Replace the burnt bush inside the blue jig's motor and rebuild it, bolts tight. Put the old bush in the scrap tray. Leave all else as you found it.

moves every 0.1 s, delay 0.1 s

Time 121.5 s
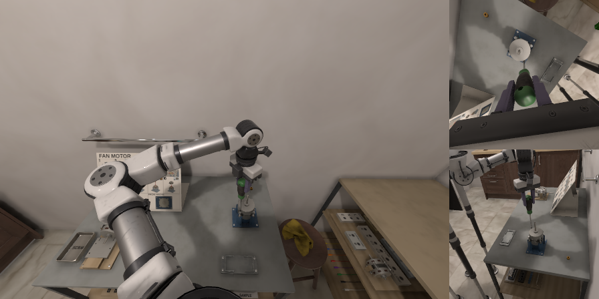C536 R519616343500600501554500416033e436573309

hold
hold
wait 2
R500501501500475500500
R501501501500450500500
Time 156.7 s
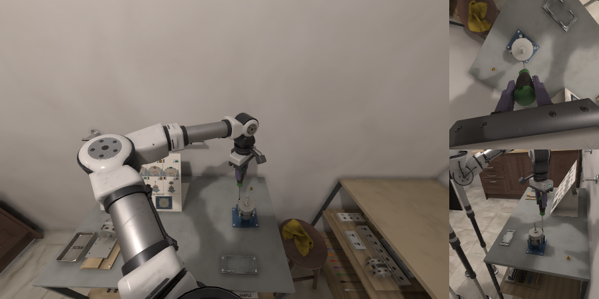C536 R519616359500600500436501423033e443554309

R500497500500548500500
R500500501500559500500
R501500501500561500500
R501500501500562499500
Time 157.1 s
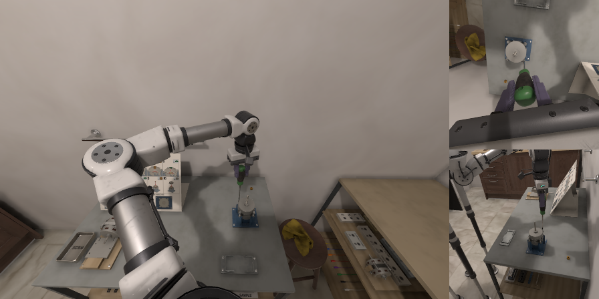C536 R519614359500600500402500480033e442558310

R500500500500562499500e499511503
R500500500500562500500
R501500500500562500500
R501500500500562500500
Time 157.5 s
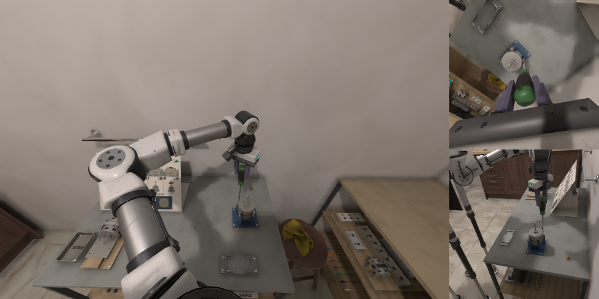C536 R519615359500600500423500564033e442563312

R501499500500562500500
R501500500500562500500
R501500500500562500500
R500500499500562500500
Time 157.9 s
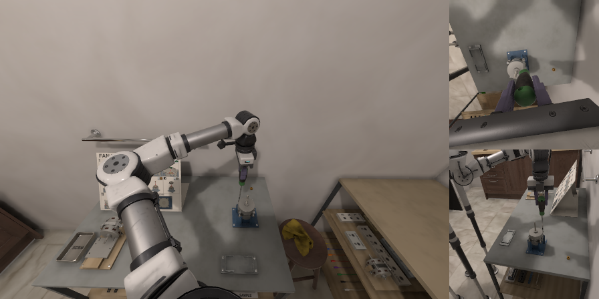C536 R520615359500600501502499600033e442568313

R500500499499562500500
R500500499499562500500e499498499
R500500499500562500500e499494498
R500499499500562500500
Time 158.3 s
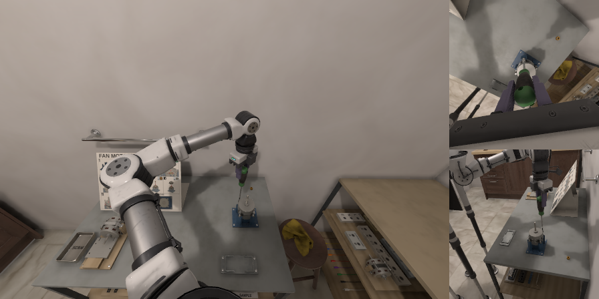C536 R520615359500600500580500561033e442571314

R500499500500562499500
R499500500500562500500e498497498
R499501499500562500500e499493498
R499501499500562500500
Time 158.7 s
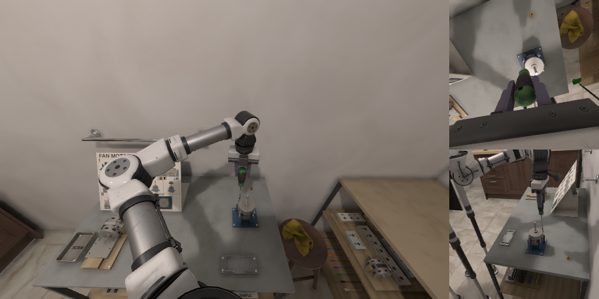C536 R520615359500600501597500475033e442571313

R500503500500558500500
R500505500500537500500
R500505500500514500500
R500503500
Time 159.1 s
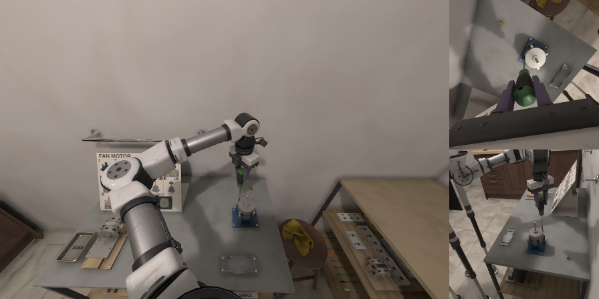C536 R519616358500600500561500421033e441573314

hold
R500501500
hold
R500501500500496500500
R500501500500475500500
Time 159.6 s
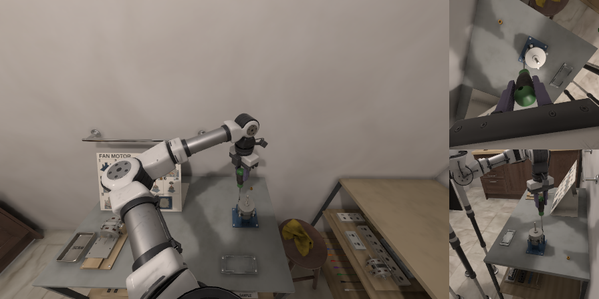C536 R519617359500600501561500421033e441574314

R500501501500452500500
R501501501500440500500
R501501501500438500500
R501501501500438500500
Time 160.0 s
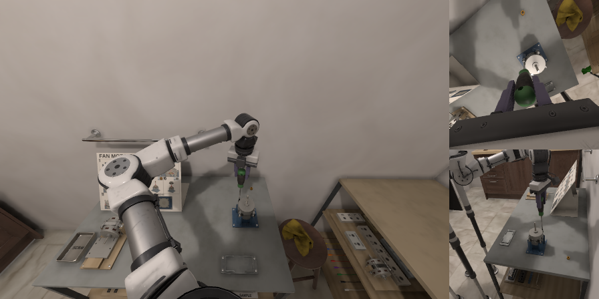C536 R520617359500600500597500477033e441571314

R500501501501438500500
R500501501501438500500
R500501501501438500500
R500501501500438500500
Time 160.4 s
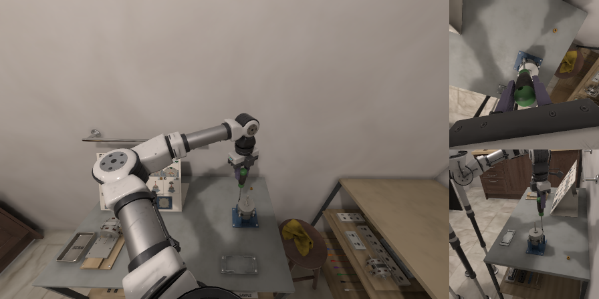C536 R520617359500600500579500562033e442566312

R500502501500438500500
R500502501500438501500
R500502501501438501500
R499502501501438501500
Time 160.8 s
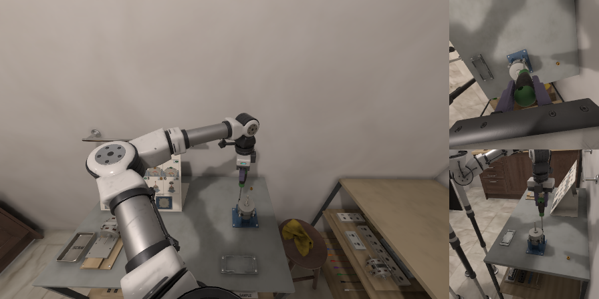C536 R520617359500600500501500600033e442560311

R499502501501438500500e500496498
R499502501500438500500e499502500
R499502501500438501500
R499502500500438501500e499502500
